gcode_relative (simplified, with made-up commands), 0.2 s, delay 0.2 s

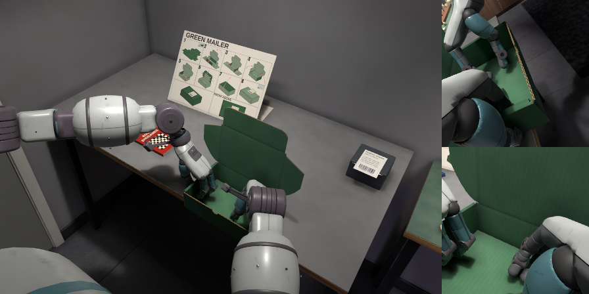R 664 -10 34, -10 39 -91, 98 17 -4, 28, tips 22 34 153, 30 81 154, 5 84 156. L 650 155 33, -2 14 -99, -12 98 14, 6, tips 22 -63 149, 29 -87 154, 6 -91 153. Base. Camera 51 -365 900, 62 43 -66, 58 -82 2

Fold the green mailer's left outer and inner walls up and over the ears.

T1 G91 G1 X13.6 Y-18.1 Z-2.3 A-5.6 B-0.7 C0.0 S26.8
T1 M100 (middle) 0.5 -1.0 -1.1
T2 G91 G1 X-0.4 Y-0.8 Z4.0 A0.0 B0.0 C0.0 S0.0
